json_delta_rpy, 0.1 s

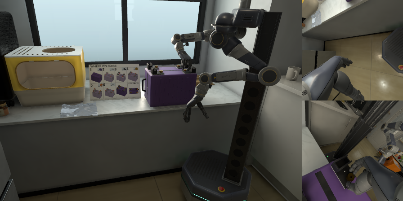R 385 -133 965, 1 0 -100, -93 36 0, 29, tips 15 25 124, 24 69 125, 6 69 125, -10 40 66, -22 39 60. L 128 306 812, -44 26 -86, -90 -4 44, 96, tips 15 12 123, 21 -106 124, 4 -106 125, -13 -107 122, -28 -104 102. Base. Camera -150 1357 1392, 44 -80 -41, -87 -50 3

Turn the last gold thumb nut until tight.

{"right": {"grip": 0.26, "thumb": {"thumb_x": -0.1, "thumb_y": 3.2, "thumb_z": 0.0}, "index": {"index_x": 0.0, "index_y": -4.1, "index_z": 0.0}, "middle": {"middle_x": 0.0, "middle_y": -3.3, "middle_z": 0.1}}}
